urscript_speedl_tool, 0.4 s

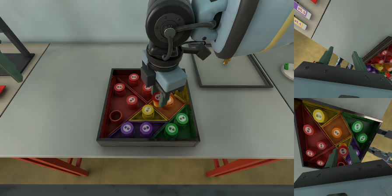R 33 312 225, 0 100 0, 44 0 -90, 34. L -341 242 219, 1 100 0, 91 0 41, 60. Base. Head 0 55. Camera 419, 0 82 58, 100 0 0

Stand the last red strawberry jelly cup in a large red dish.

speedl(in_tool([-0.223, -0.072, 0.020, -0.01, 0.00, 0.20]), a=5) # right
rq_move(179) # right
speedl(in_tool([0.000, 0.000, 0.000, 0.00, 0.00, 0.00]), a=5) # left
rq_move(116) # left
set_base([0.000, 0.000, 0.000])
set_head([0.00, 0.00])
